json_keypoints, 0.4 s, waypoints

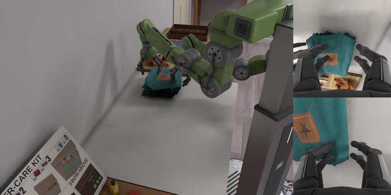R 458 110 83, 15 15 -98, -69 -69 -22, 45, tips 18 -30 146, 18 30 147, -18 30 146, -18 -30 147. L 542 247 166, -6 -4 -100, 69 72 -7, 70, tips 18 43 147, 18 -43 147, -18 -42 147, -18 43 146. Base. Camera -579 984 916, 70 -43 -57, -56 -83 -5
{"right": {"points": [439.5, 91.6, 200.1, 480.2, 132.2, 89.9, 435.6, 87.5, 75.9], "thumb": [18.1, -30.2, 146.4], "index": [18.4, 30.4, 146.8], "middle": [-18.4, 30.1, 146.3], "ring": [-18.4, -30.4, 146.8]}, "left": {"points": [548.3, 251.7, 285.7, 572.7, 278.8, 162.9, 510.5, 214.4, 169.1], "thumb": [18.4, 43.0, 146.5], "index": [18.4, -42.8, 146.8], "middle": [-18.4, -42.5, 146.5], "ring": [-18.4, 42.8, 146.4]}, "base": [0.0, 0.0, 0.000]}

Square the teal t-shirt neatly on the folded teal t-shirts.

{"right": {"points": [440.8, 92.3, 197.9, 480.0, 131.4, 87.2, 438.6, 89.9, 74.2], "thumb": [18.1, -26.7, 145.9], "index": [18.4, 24.9, 145.8], "middle": [-18.4, 25.6, 145.8], "ring": [-18.4, -24.9, 145.8]}, "left": {"points": [548.2, 251.8, 285.9, 572.8, 279.1, 163.0, 510.1, 214.3, 169.3], "thumb": [18.4, 43.2, 146.5], "index": [18.4, -43.2, 146.8], "middle": [-18.4, -42.8, 146.5], "ring": [-18.4, 43.2, 146.4]}, "base": [0.1, 0.0, 0.000]}
